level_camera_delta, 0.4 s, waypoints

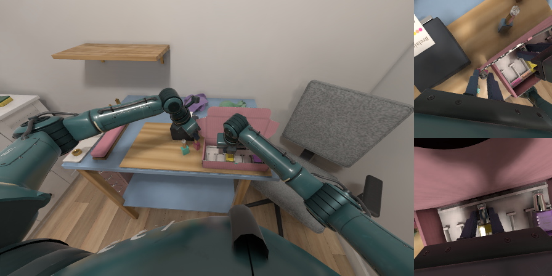R 97 482 409, 4 95 32, 100 -1 -9, 26. L -51 420 441, 29 93 24, 62 1 -78, 19. Base. Camera 511, 0 70 71, 100 0 0

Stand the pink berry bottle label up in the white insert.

R500488496500500500498 L500486500500501500491 B500500500
